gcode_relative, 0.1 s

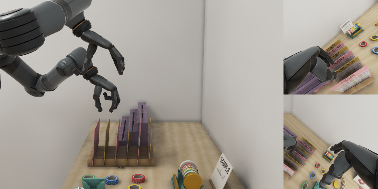R 505 -25 374, 0 0 -100, 100 0 0, 96, tips 17 -13 122, 29 106 123, 6 107 125, -18 107 121. L 511 155 205, 0 0 -100, -100 8 0, 27, tips 17 -23 124, 25 -66 125, 6 -66 125, -13 -40 67. Camera 541 -1160 502, 8 98 -18, 100 -8 0

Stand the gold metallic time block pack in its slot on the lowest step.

T2 G91 G1 X-0.2 Y-3.6 Z-7.5 A0.0 B0.0 C0.0 S13.8
T2 M100 (thumb) 0.0 -3.3 0.5
